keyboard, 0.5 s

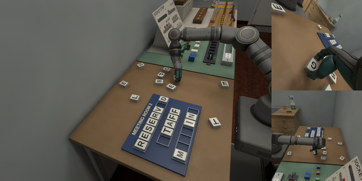R 192 533 719, -1 100 -1, -3 -1 -100, 47, tips 12 9 104, 18 69 105, 4 70 105. Base. Camera 556, -4 65 76, 100 6 0

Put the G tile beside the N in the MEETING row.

> f1 x28 thumb 3 34 -11 index -1 -22 -6 middle 0 -11 -3
